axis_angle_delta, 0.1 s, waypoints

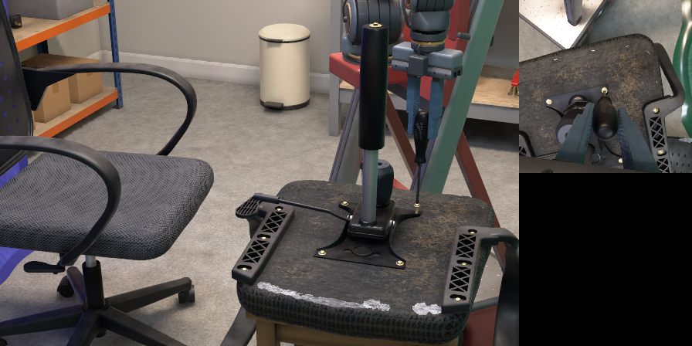R 250 479 815, 0 1 -100, -49 87 1, 33. Camera 1140 1846 1443, -34 -85 -41, -93 38 -2

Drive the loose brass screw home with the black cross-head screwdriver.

position: 0.0 -0.1 -0.1; rotation: 0.00 0.00 -1.00 40.8; gripper: 2.3
